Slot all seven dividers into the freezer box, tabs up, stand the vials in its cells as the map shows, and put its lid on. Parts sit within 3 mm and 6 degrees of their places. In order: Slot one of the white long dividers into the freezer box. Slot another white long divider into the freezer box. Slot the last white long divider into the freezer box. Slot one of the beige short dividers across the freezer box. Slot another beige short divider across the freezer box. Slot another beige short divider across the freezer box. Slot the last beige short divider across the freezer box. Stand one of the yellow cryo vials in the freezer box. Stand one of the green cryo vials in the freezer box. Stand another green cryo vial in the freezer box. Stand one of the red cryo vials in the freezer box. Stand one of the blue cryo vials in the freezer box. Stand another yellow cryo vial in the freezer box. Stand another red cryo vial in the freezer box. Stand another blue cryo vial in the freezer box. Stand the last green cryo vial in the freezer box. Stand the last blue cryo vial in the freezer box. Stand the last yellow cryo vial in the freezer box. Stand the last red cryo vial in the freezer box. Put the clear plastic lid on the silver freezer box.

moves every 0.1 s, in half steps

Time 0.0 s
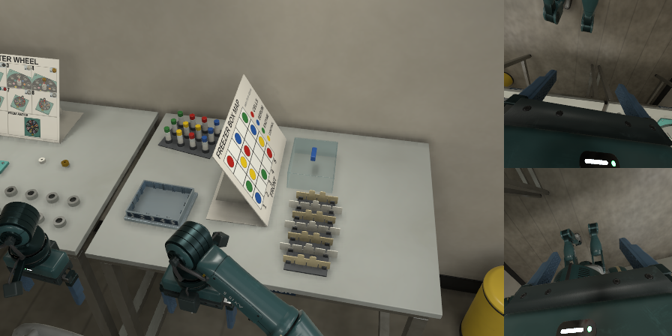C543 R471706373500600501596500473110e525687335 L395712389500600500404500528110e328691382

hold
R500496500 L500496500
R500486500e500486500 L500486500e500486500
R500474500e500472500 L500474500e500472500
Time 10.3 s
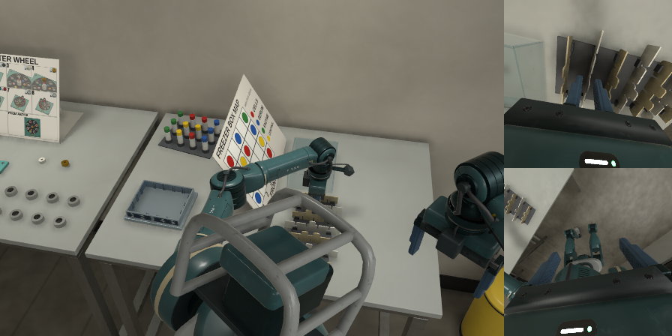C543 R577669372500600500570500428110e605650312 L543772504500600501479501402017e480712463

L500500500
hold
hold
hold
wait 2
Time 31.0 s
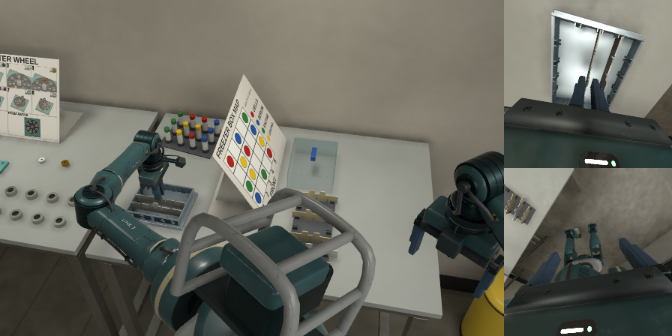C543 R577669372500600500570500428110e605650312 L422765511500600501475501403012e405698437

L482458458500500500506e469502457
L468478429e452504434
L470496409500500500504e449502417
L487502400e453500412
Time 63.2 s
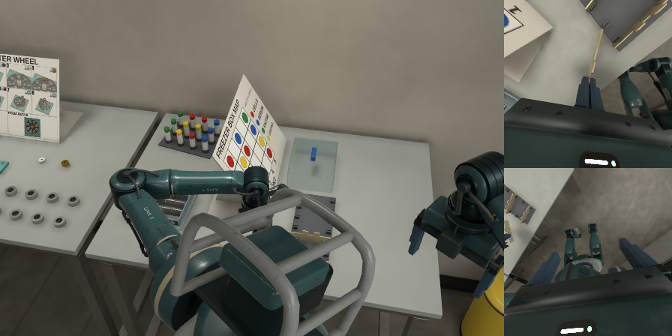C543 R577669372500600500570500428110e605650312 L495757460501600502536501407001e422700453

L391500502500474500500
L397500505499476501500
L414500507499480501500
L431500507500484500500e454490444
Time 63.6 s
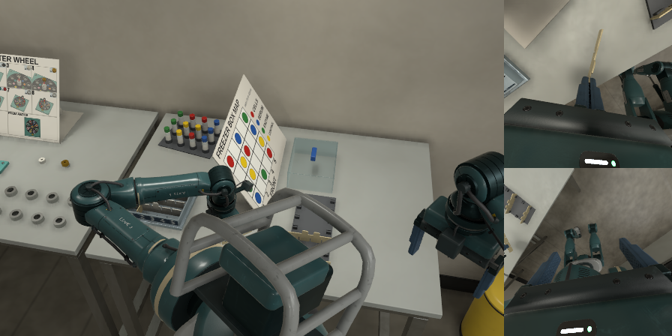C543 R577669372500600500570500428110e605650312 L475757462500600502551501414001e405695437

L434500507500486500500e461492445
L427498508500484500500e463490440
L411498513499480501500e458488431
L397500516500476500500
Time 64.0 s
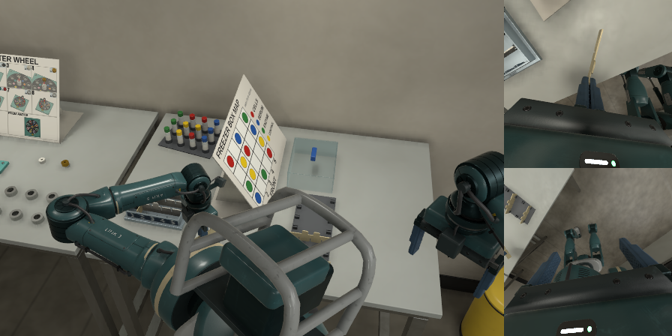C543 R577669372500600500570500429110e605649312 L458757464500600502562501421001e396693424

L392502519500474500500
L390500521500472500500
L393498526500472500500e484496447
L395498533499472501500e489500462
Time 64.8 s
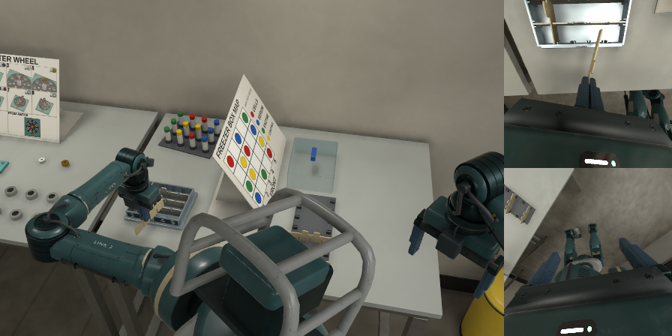C543 R577669371500600501570500428110e605649312 L417756482500600501589500455001e391691410

L479498601501472501500
L502498606501474501500
L513500597501478501500
L514504582501482501500
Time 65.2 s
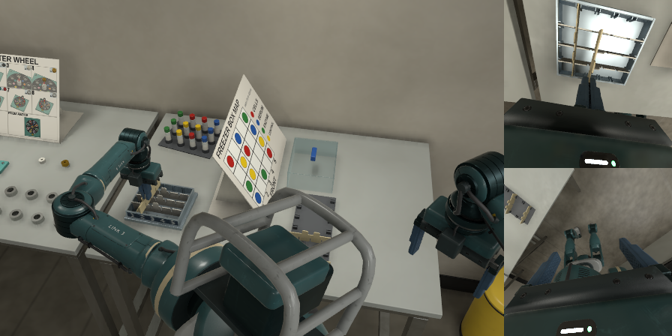C543 R577669372500600500570500428110e605649312 L416756503500600501596500471001e398693427

L510510553501488501500
L507512528
L503508511
hold
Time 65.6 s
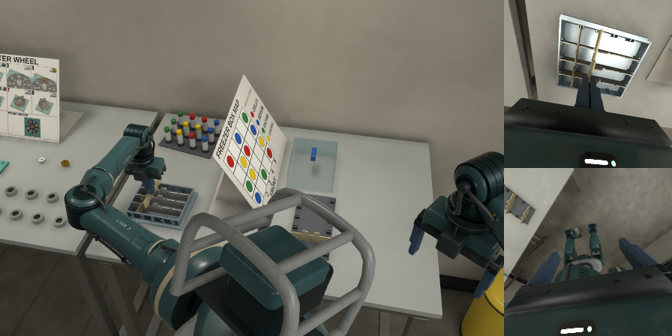C543 R577669372500600500570500428110e605649312 L417758508499600501597501475001e403694434

hold
hold
hold
L500504500
L501508499
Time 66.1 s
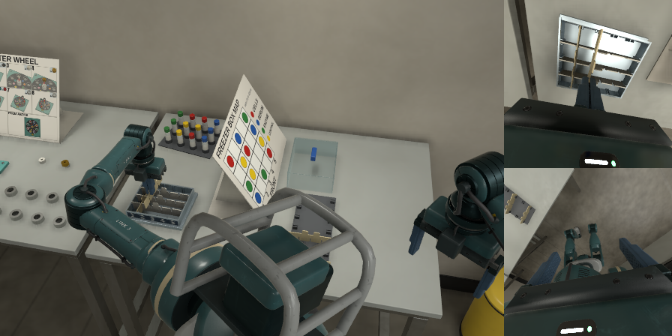C543 R577669372500600500570500428110e605649312 L417759508499600501597501475001e403694434

L501512499
L501512499
L500512500
L500512500
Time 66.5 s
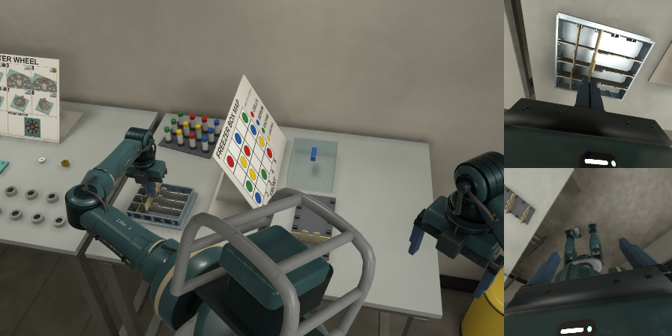C543 R577669372500600500570500428110e605649312 L417761508499600501597501475001e403694434

L500512500
L500510500
L500510500
L500512500e500508503
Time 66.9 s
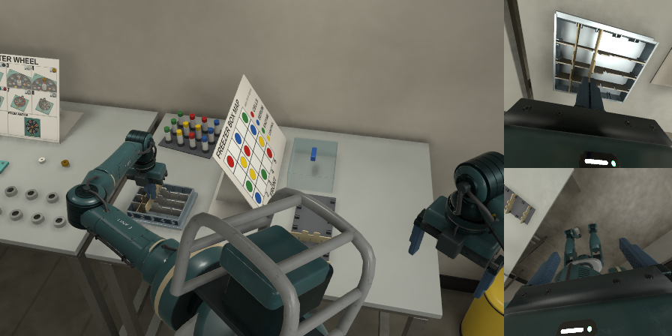C543 R577669372500600500570500428110e605649312 L417764508499600501597501475001e403694434

L501512501
L500512503
L500512500
L500512500
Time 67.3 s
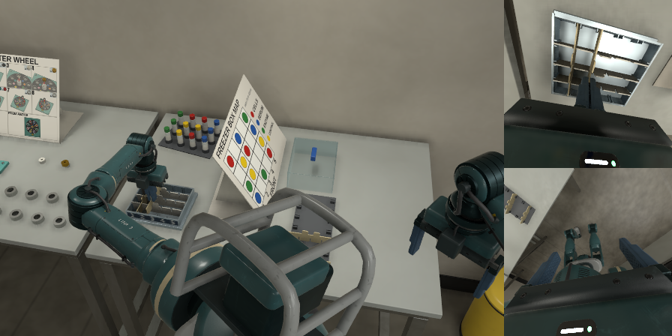C543 R577669372500600500570500428110e605649312 L418766508499600501597501475001e403695435

L500512500
L500512500
L500510500
L500510500
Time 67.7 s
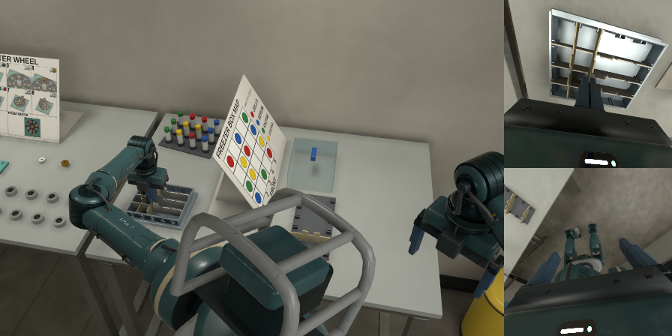C543 R577669372500600500570500428110e605649312 L418769508499600501597501475001e404695435

L500512500
hold
L500504500
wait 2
L500502500500500500514
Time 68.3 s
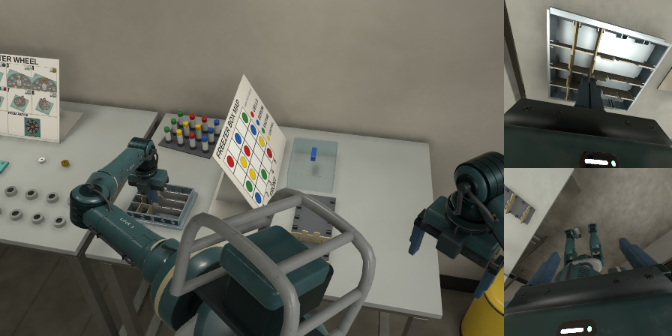C543 R577669372500600500570500428110e605649312 L418770508499600501597501475001e404695436

L500502500500500500511
hold
hold
L500494500
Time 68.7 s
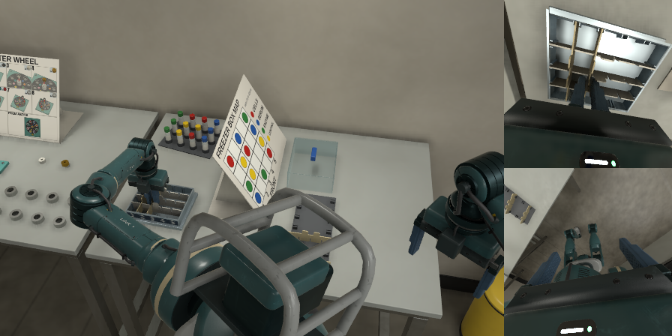C543 R577669372500600500570500428110e605649312 L418770508499600501597501475012e404695436

L500476500
L500458497
L495450485500504500504
L489452465500510500500
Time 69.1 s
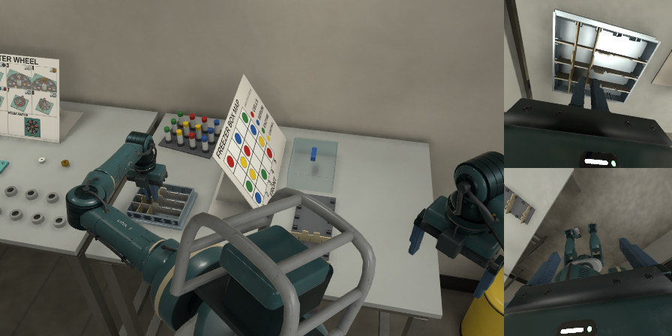C543 R577669372500600500570500428110e605649312 L417763507499600502596501474012e402694433

L481472436500516500500e459492435
L474492410500524500504
L475502395499528499500
L483504392499532499500
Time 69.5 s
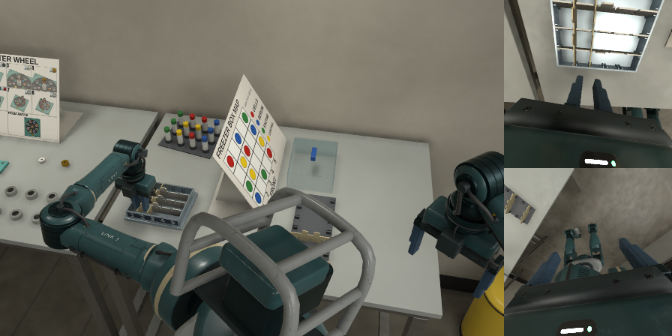C543 R577669372500600500570500429110e605649312 L413759490499600502591502459020e393692417

L508504395499536499500
L535504401499538499504e482488423
L565504418499536499500e490498449
L583504435500536500500e498498479
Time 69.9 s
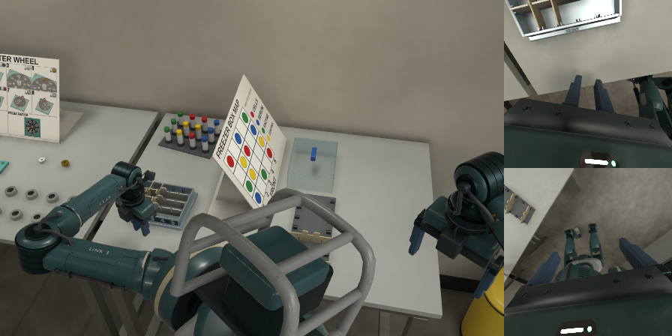C543 R577669371500600500570500428110e605650312 L419760469500600502577501436024e389689401

L585504453499530501500e502496504
L581502466497524500500e504498520
L570502478499520499500e505504527
L565502484499518499500
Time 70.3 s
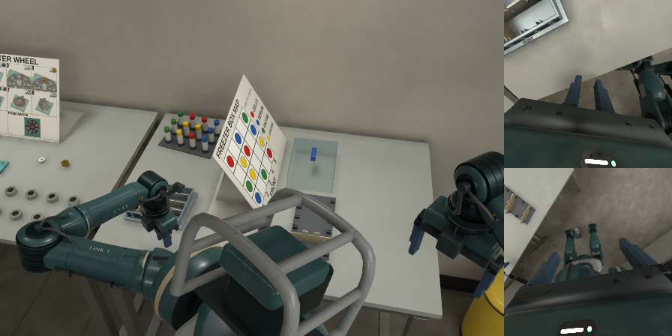C543 R577669372500600500570500429110e605649312 L436760461500600502564501423024e390689403

L577502485500522500500
L596502485500526500500
L610502490500528500500
L614502495500530500500e539524599
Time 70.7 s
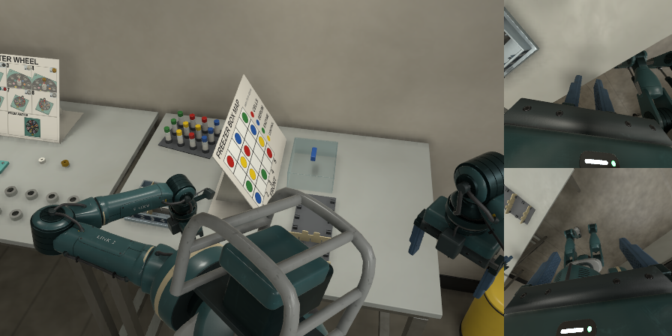C543 R577669372500600500570500428110e605649312 L455761458500600502549501413024e393690416

L616502502499530499500e552530606
L615502509499530499500
L612502514500530500500
L611502519500530500500
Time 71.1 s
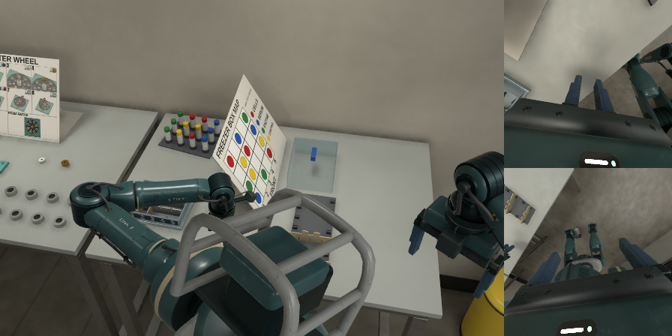C543 R577669372500600500570500428110e605650312 L479761459501600501528501404024e407696439

L610502526500530500500
L611502530500530500500
L610502532501530499500
L609502533501530499500e602510554
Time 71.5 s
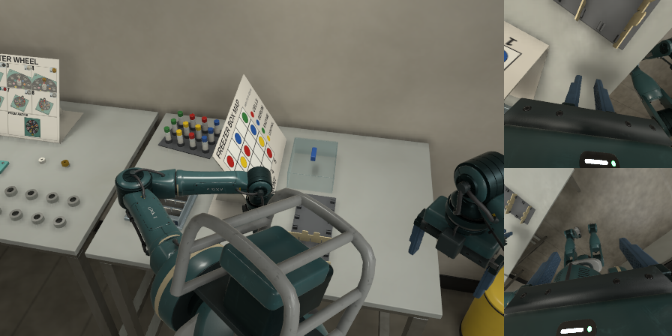C543 R577669372500600500570500428110e605650312 L502762465500600501506500400024e427702456

L610500534500530500500e605508546
L605500535500528500500
L593502529499524499500
L577502526500520497500
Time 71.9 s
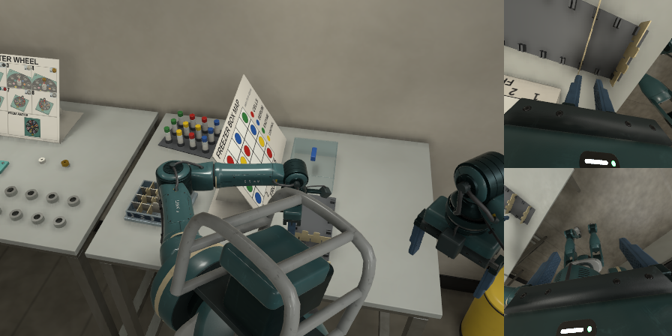C543 R577669372500600500570500428110e605649312 L524762472500600500486500401024e449704464

L553500517501514499500
L530500512501508499500
L513500507501504499500
hold
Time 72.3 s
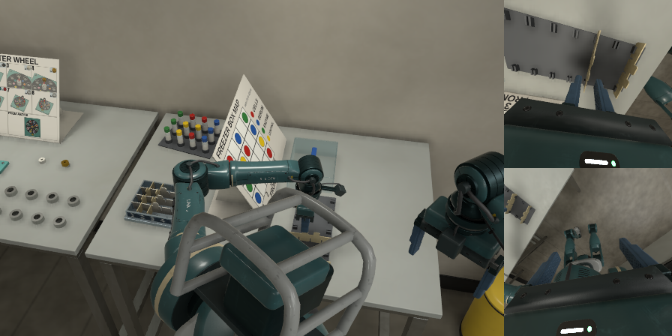C543 R577669372500600500570500428110e605649312 L532762474501600500479500402024e457705465

hold
hold
hold
L499514499
L500526497
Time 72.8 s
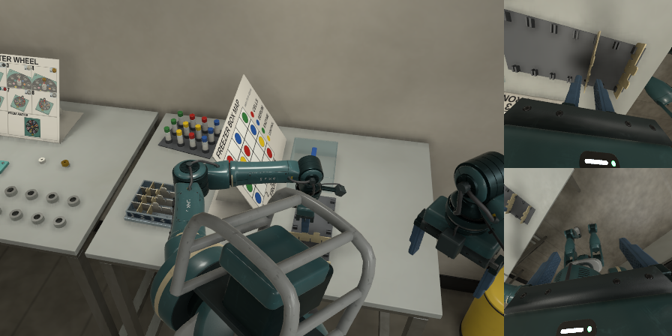C543 R577669372500600500570500428110e605649312 L532763474501600500479501402024e457705465

L500536497
L500538500
L500530500
L500518500
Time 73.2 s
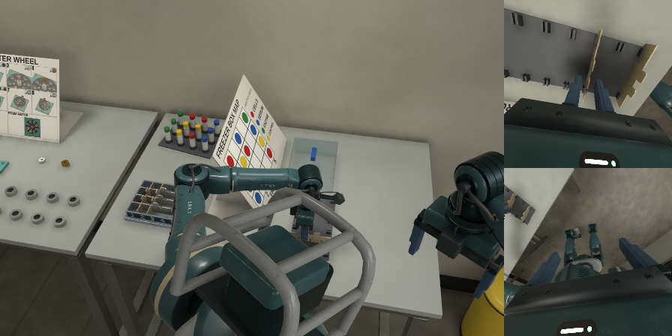C543 R577669372500600500570500428110e605649312 L532770474501600500479500402024e457708465

L500510500
hold
hold
L500498500500500500476
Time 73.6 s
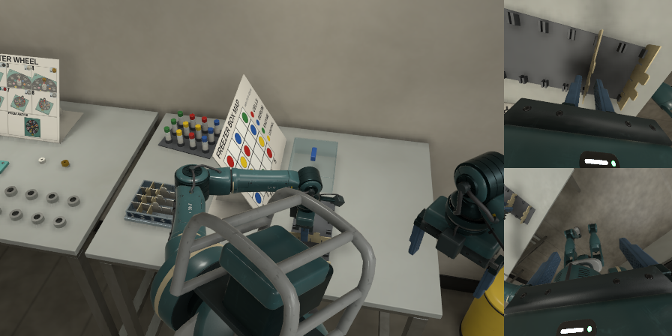C543 R577669372500600500570500428110e605649312 L532772474501600500479500402024e457708465

hold
hold
hold
hold
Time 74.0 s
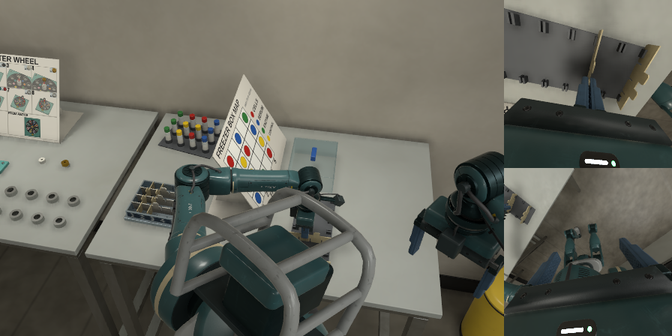C543 R577669372500600500570500428110e605649312 L532771474501600500479500402002e457708465

hold
L500498500
L500480500
L497460500
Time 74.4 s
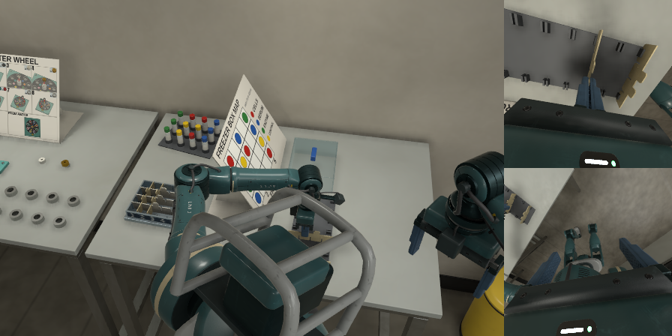C543 R577669372500600500570500428110e605649312 L532769474501600500479501402001e457707465

L484446496500496500500
L464446489500490500500
L434462483500480500500
L409484478500472500500
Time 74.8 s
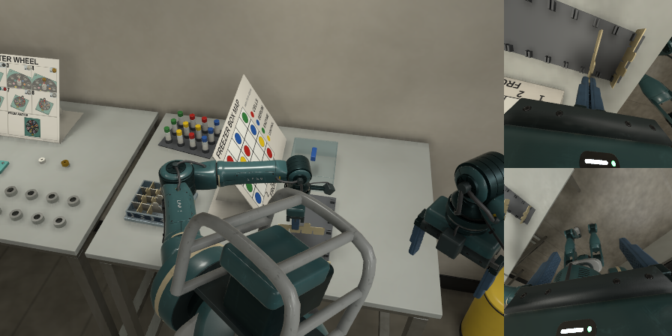C543 R577669372500600500570500428110e605649312 L522759472501600501489501401001e449704464

L394496473500468500500
L391498473500468500500
L391498473499468501500
L390498471499468501500
